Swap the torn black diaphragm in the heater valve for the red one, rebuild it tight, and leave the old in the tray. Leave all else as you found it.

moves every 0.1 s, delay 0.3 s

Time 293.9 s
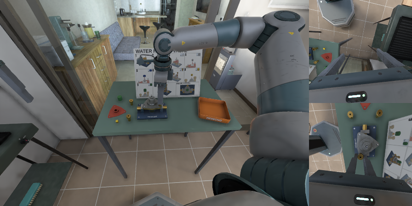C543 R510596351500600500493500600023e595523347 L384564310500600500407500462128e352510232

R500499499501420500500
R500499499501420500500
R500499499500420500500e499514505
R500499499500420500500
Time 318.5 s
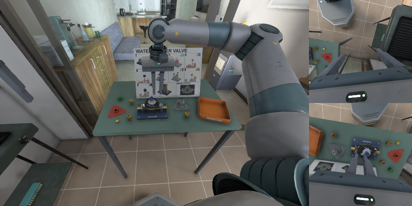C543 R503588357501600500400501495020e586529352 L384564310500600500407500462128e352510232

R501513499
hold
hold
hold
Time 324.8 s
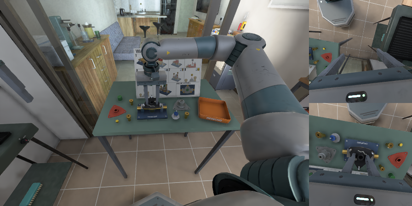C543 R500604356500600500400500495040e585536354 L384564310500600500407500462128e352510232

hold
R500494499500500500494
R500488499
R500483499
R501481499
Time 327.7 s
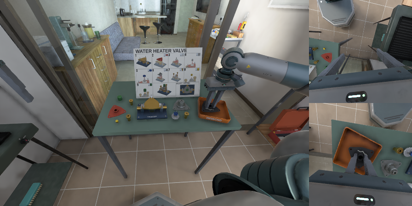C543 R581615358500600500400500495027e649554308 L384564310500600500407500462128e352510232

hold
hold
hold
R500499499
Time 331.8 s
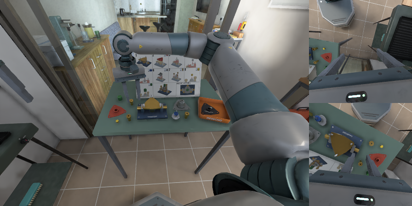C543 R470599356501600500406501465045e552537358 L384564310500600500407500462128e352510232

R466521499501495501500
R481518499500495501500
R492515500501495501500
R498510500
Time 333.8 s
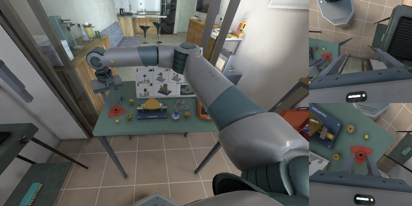C543 R449611356500600500410500456045e534544356 L384564310500600500407500462128e353510232

R500519500
R501513500
hold
hold
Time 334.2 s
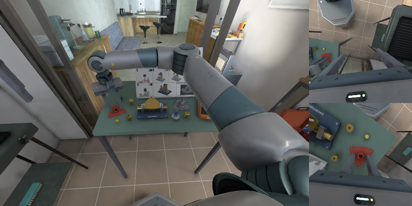C543 R448616356500600500410500455045e533546357 L384563310500600500407500462128e353510232

hold
R501500499500500501478
hold
hold
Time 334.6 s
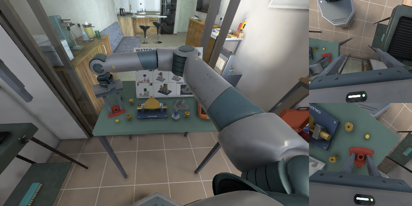C543 R448618356500600500410500456045e533547357 L384563310500600500407500462128e353510232

hold
hold
R501499499500500500496
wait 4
R502490499500501500500
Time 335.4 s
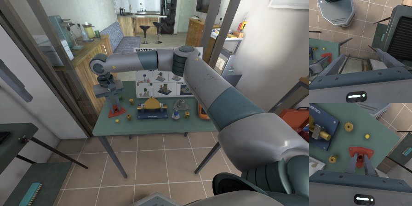C543 R448618356500600500410500456025e534547357 L384563310500600500407500462128e353510232

R504480500500503500500
R513465500501505500500
R525456500500508500500
R540453500500509500500
R553456500500510500500
R562462500500510500500
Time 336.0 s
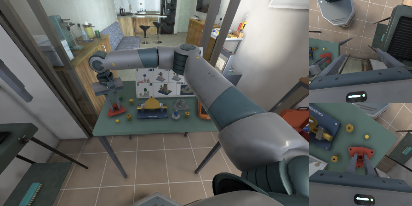C543 R450612356500600500409500458025e537542357 L384563310500600500407500462128e353510232

R567468500500511500500
R570474499499511499500e565486498
R571480499499511499500e566488495
R570486499499510499500
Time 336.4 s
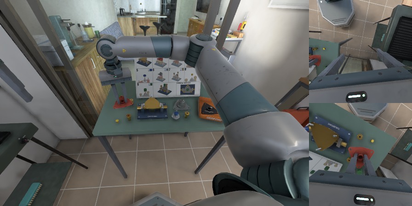C543 R465599356499600501405499468025e554536358 L384563310500600500407500462128e353510232

R566492499499510499500
R555499500499510499500
R541504500500511499500
R525507499500511500500
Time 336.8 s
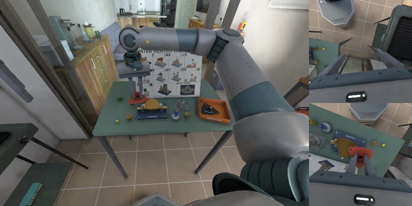C543 R487593356499600500402499479025e574533356 L384564310500600500407500462128e352510232

R512509499500510500500
R505508499500507500500
R502506500
R501503500
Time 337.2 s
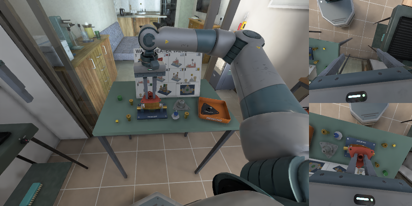C543 R499594356500600500400500491025e584535354 L384564310500600500407500462128e352510232

hold
hold
hold
hold
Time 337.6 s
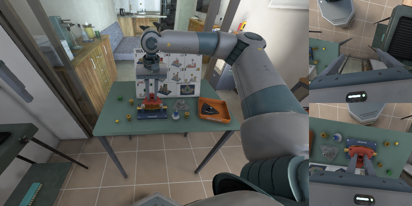C543 R500596356500600500400500496025e585536354 L384564310500600500407500462128e352510232

hold
R500499498
hold
hold
R500499499
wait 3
R501501499
R501503499
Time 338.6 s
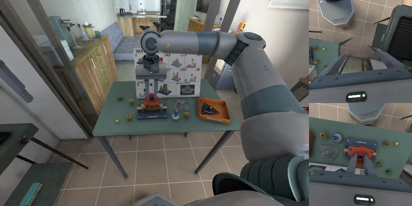C543 R499596356500600500400500496025e584536354 L384564310500600500407500462128e352510232

R501505499
R501506499
R501506499
R501507499
R500507499
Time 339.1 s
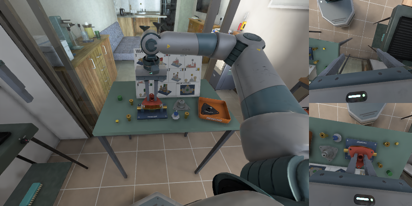C543 R499598356500600500400500496025e584536354 L384564310500600500407500462128e352510232

R500507499
R500507500
R501507499
R501507499
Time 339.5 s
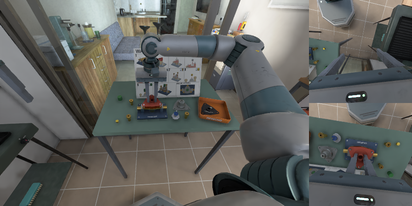C543 R499600356500600500400500496025e584538354 L384564310500600500407500462128e352510232

R501507499
R501506499
hold
hold
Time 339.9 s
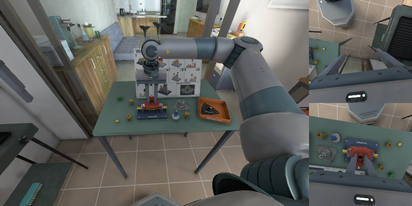C543 R499603356500600500400500496025e584539355 L384564310500600500407500462128e352510232

R501500499500500500515
hold
hold
hold
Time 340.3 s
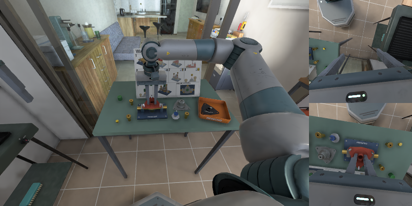C543 R499603356500600500400500496027e585540355 L384564310500600500407500462128e352510232

hold
R500494500
R500486500500500500486
R505479498e502487497
R512475495
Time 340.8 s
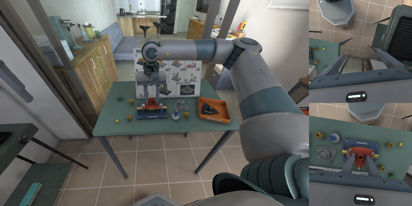C543 R500604356500600500400500496040e585540355 L384564310500600500407500462128e352510232

R526478490
R540484484
R552493480
R559501478
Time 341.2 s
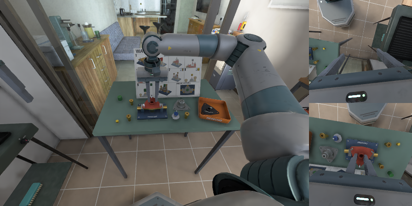C543 R502597355500600500400500496026e587536353 L384564310500600500407500462128e352510232

R559507478
R554511479
R543513483
R531513487e530508484
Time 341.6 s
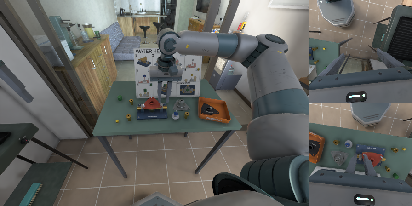C543 R519596349499600500400499496026e603537347 L384564310500600500407500462128e352510232

R519511492
R510510495
R504508498
R502506499
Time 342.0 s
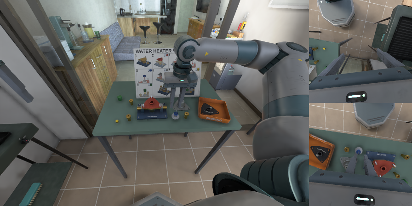C543 R530600345500600500400500496026e615541341 L384564310500600500407500462128e352510232

R501503499
hold
hold
hold
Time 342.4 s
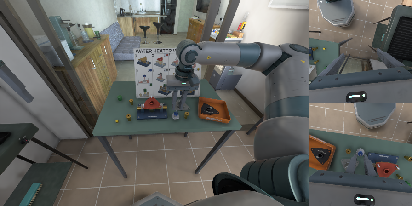C543 R531603345500600500400500496026e616542341 L384564310500600500407500462128e352510232

R500507499
R500514499
R500519499
R500518499
R500513499
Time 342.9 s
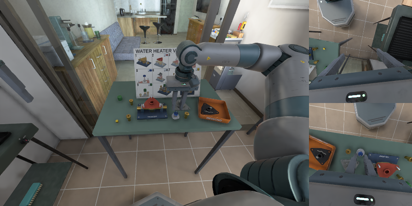C543 R531604345500600500400500496026e616543341 L384564310500600500407500462128e352510232

hold
hold
hold
R501500499501500500474
